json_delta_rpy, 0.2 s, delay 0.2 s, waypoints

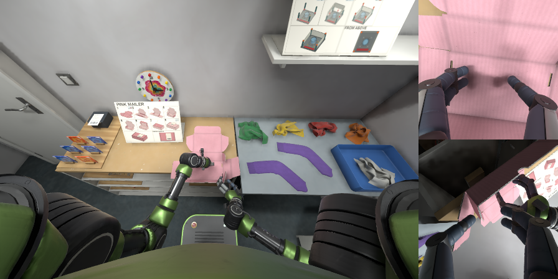R 351 -85 880, 85 34 -41, -6 83 56, 44, tips 0 -31 145, 12 30 146, -12 30 146. L 469 45 830, 29 5 -96, 4 -100 -4, 69, tips 0 43 146, 12 -42 147, -12 -43 146. Base. Camera 102 0 1686, 55 1 -83, 1 -100 0

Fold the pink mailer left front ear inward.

{"right": {"position": {"x": -1.9, "y": -4.8, "z": 13.4}, "rotation": {"roll": 5.5, "pitch": 3.0, "yaw": -6.8}, "grip": 0.34, "thumb": {"thumb_x": 0.0, "thumb_y": -0.2, "thumb_z": 0.0}, "index": {"index_x": 0.0, "index_y": -0.4, "index_z": 0.2}, "middle": {"middle_x": 0.0, "middle_y": -0.4, "middle_z": -0.1}}, "left": {"position": {"x": -6.4, "y": 7.2, "z": 6.7}, "rotation": {"roll": 0.1, "pitch": -0.3, "yaw": 0.1}, "grip": 0.37, "thumb": {"thumb_x": 0.0, "thumb_y": -12.2, "thumb_z": 0.0}, "index": {"index_x": 0.0, "index_y": 12.0, "index_z": 0.0}, "middle": {"middle_x": 0.0, "middle_y": 12.2, "middle_z": 0.0}}, "base": {"forward": 0.3, "left": -0.7, "turn_left": 0.0}}
